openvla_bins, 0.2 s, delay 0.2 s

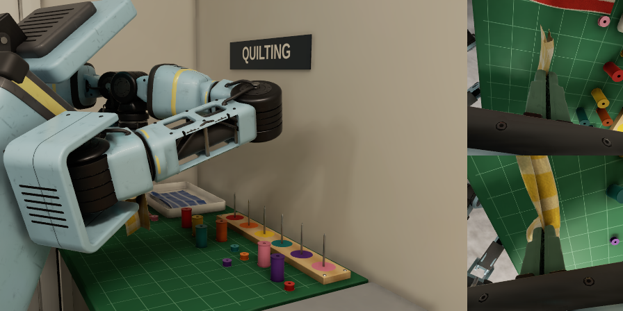R -220 56 1110, 0 99 17, 90 -8 43, 2. L -289 32 1254, 0 98 17, 91 -7 41, 2. Base. Camera 418, 0 -99 -17

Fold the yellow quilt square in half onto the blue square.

126 124 142 130 127 122 0 126 123 141 131 127 123 0 128 128 128
